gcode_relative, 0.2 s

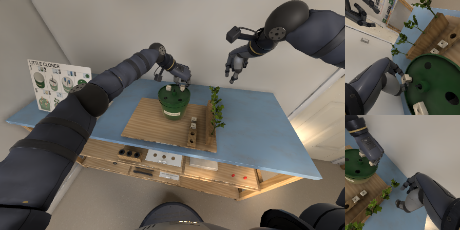R 547 -269 306, 0 0 -100, 100 -1 0, 18, tips 15 23 124, 15 70 125, 6 44 74, -10 40 66, -22 39 60. L 676 -106 184, 36 -12 -93, 25 97 -3, 9, tips 15 -30 124, 15 -63 125, 6 -45 62, -10 -42 56, -22 -42 51. Camera 129 -6 563, 67 -5 -74, -8 -100 0

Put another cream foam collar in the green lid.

T2 G91 G1 X0.1 Y-0.5 Z-10.4 A0.0 B0.0 C0.0 S0.0
